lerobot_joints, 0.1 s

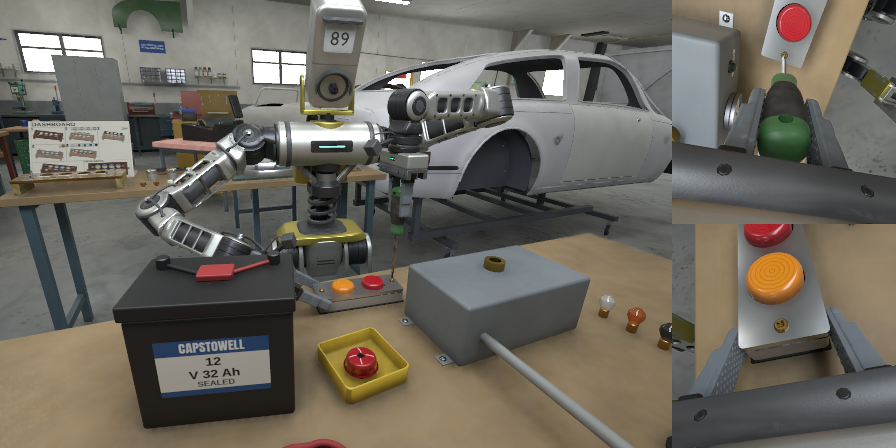R joints 41 50 -55 99 -68 59 -69, 416 -92 27, -4 84 -54, 100 5 0, 71. L joints 116 29 -99 103 -68 88 -10, 405 81 209, 1 -1 -100, -99 -14 -1, 34. Torso joints 476. Base. Camera 1065 -220 426, -91 23 -34, 23 97 2
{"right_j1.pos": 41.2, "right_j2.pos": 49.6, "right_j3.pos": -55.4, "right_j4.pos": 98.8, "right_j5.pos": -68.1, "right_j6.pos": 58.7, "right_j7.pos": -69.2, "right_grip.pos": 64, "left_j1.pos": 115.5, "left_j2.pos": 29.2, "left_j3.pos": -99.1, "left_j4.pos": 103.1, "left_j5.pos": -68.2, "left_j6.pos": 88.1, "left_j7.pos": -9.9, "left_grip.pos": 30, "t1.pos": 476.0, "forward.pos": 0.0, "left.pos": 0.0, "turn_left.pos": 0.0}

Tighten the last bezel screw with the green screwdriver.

{"right_j1.pos": 41.4, "right_j2.pos": 49.5, "right_j3.pos": -55.5, "right_j4.pos": 98.6, "right_j5.pos": -68.0, "right_j6.pos": 59.2, "right_j7.pos": -69.4, "right_grip.pos": 54, "left_j1.pos": 118.6, "left_j2.pos": 28.2, "left_j3.pos": -102.6, "left_j4.pos": 103.1, "left_j5.pos": -66.1, "left_j6.pos": 85.8, "left_j7.pos": 18.0, "left_grip.pos": 1, "t1.pos": 475.9, "forward.pos": 0.0, "left.pos": 0.0, "turn_left.pos": 0.0}
